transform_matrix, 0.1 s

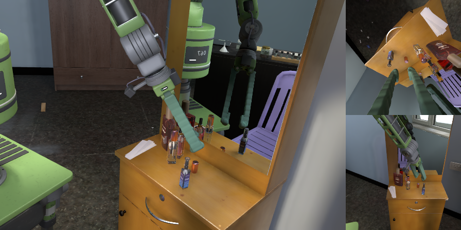R 801 249 881, 39 36 -85, -66 75 2, 37. Camera 1102 -460 1318, -42 80 -43, 86 51 10
matrix: -0.644 -0.660 0.388 0.801 -0.554 0.751 0.359 0.249 -0.528 0.016 -0.849 0.881; gripper: 0.037

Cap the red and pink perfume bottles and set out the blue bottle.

matrix: -0.633 -0.697 0.337 0.802 -0.609 0.717 0.339 0.273 -0.478 0.010 -0.878 0.856
